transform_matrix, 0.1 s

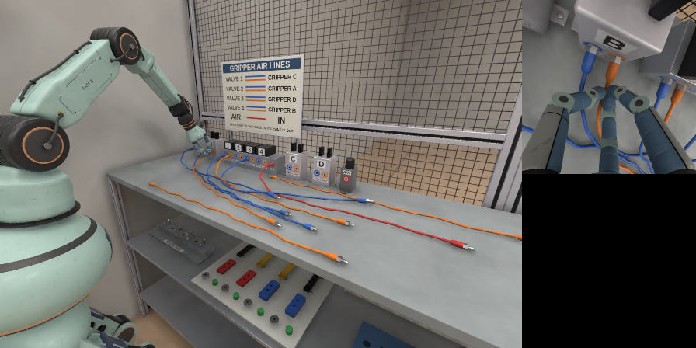R 629 180 55, 41 -10 -91, -14 -99 4, 0, tips 0 -14 146, 8 0 150, -1 1 147. Base. Camera -127 -748 366, 74 58 -34, 61 -79 -2
matrix: 0.901 -0.141 0.410 0.629 -0.111 -0.989 -0.096 0.180 0.419 0.041 -0.907 0.055; gripper: 0.000; thumb: 0.000 -0.014 0.146; index: 0.008 0.000 0.150; middle: -0.001 0.001 0.147
base: 0.000 0.000 0.000

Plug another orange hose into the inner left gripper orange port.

matrix: 0.903 -0.141 0.406 0.627 -0.110 -0.989 -0.097 0.180 0.415 0.043 -0.909 0.054; gripper: 0.030; thumb: 0.000 -0.002 0.137; index: -0.018 -0.011 0.127; middle: 0.018 -0.010 0.128
